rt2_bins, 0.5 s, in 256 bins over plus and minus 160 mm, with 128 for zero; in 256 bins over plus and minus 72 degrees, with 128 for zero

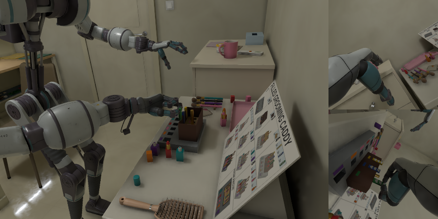R 658 -45 147, 99 -8 -10, 8 99 7, 1, tips 24 42 133, 27 71 135, 9 56 79. L 491 498 206, 67 -6 -74, -74 7 -67, 119, tips 22 14 152, 30 -130 154, 6 -130 154. Base. Camera 864 -794 528, -31 84 -44, 95 31 -7

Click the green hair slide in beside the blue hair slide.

0 128 128 124 128 128 128 255 128 128 128 128 128 128 128 128 128 128 128 128 128 128 128 0 128 128 128 128 128 128 128 128 128 128 128 128
